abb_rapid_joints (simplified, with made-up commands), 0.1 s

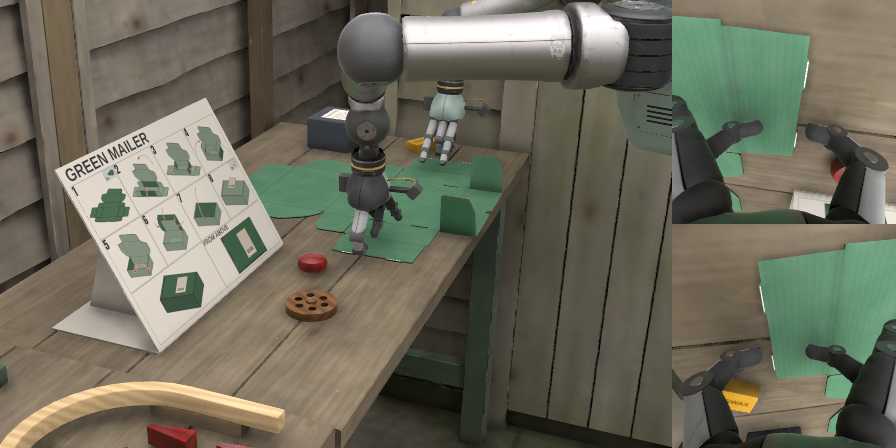R joints 91 20 -127 46 -61 30 15, 680 -277 21, -2 8 -100, -30 95 9, 45, tips 0 -32 129, 23 103 129, 0 30 131, -23 103 129. L joints 91 44 -113 101 -64 -2 74, 515 229 18, 3 -8 -100, -31 95 -8, 44, tips 0 32 129, 23 -103 129, 0 -30 131, -23 -101 131. Torso joints 726. Base. Camera -391 1446 702, 58 -72 -39, -78 -63 1
T_ROB_R: MoveAbsJ [91.1,19.8,-126.8,45.7,-60.9,29.9,15.0], v10, fine, tool0;
T_ROB_R: g_MoveTo 45.0;
T_ROB_R: Set_thumb [0.0,-32.2,128.9];
T_ROB_R: Set_index [23.0,103.1,128.7];
T_ROB_R: Set_middle [0.0,30.5,130.7];
T_ROB_R: Set_ring [-23.0,103.1,128.7];
T_ROB_L: MoveAbsJ [91.2,44.4,-112.6,101.3,-63.7,-2.1,73.8], v10, fine, tool0;
T_ROB_L: g_MoveTo 44.2;
T_ROB_L: Set_thumb [0.0,31.9,128.7];
T_ROB_L: Set_index [23.0,-102.8,129.0];
T_ROB_L: Set_middle [0.0,-30.0,130.7];
T_ROB_L: Set_ring [-23.0,-100.9,130.8];
Set_torso [725.9];
Set_base [0.0,0.0,0.0];

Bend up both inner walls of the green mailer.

T_ROB_R: MoveAbsJ [89.2,18.8,-126.9,44.0,-59.8,29.8,15.1], v150, fine, tool0;
T_ROB_R: g_MoveTo 44.6;
T_ROB_R: Set_thumb [0.0,-32.0,128.9];
T_ROB_R: Set_index [23.0,103.2,129.0];
T_ROB_R: Set_middle [0.0,31.0,130.7];
T_ROB_R: Set_ring [-23.0,103.2,129.0];
T_ROB_L: MoveAbsJ [89.4,43.3,-112.9,99.4,-62.3,-2.9,73.0], v150, fine, tool0;
T_ROB_L: g_MoveTo 44.6;
T_ROB_L: Set_thumb [0.0,31.6,128.9];
T_ROB_L: Set_index [23.0,-103.1,129.0];
T_ROB_L: Set_middle [0.0,-30.2,130.4];
T_ROB_L: Set_ring [-23.0,-102.9,128.7];
Set_base [-0.1,0.1,0.0];
